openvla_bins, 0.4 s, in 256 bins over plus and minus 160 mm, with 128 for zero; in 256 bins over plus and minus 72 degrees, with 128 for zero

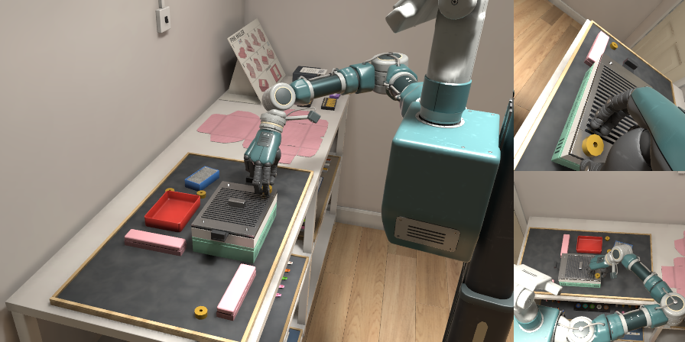R 27 37 1253, 0 88 48, -39 44 -81, 37, tips 15 20 124, 24 72 125, 6 72 126, -10 42 59, -22 41 53. Base. Camera 743, 2 -88 -48

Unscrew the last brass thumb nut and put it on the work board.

126 127 128 127 183 158 107 127 128 128 128 128 128 129 128 128 128 128 131 128 128 131 128 128 128
